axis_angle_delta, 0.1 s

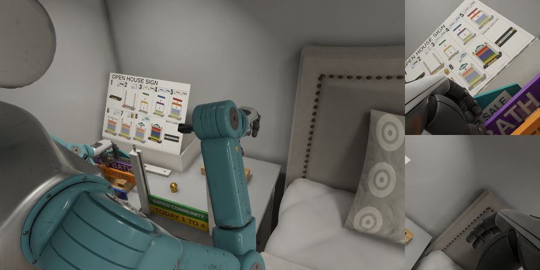R 476 -157 1181, 32 4 -95, 94 12 32, 49, tips 15 15 124, 24 78 125, 7 78 126. L 479 480 844, 40 10 -91, -89 -21 -41, 12, tips 15 -33 124, 23 -61 125, 6 -60 125. Base. Camera -51 -478 1613, 63 55 -55, 63 -78 -6

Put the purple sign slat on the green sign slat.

right gripper: 4.9; index: 0.0 0.0 0.0; middle: 0.0 0.0 0.0
left position: -0.1 -0.1 -1.1; gripper: 1.3; thumb: 0.0 0.0 0.0; middle: 0.0 0.0 0.0
base: 0.0 0.0 0.0
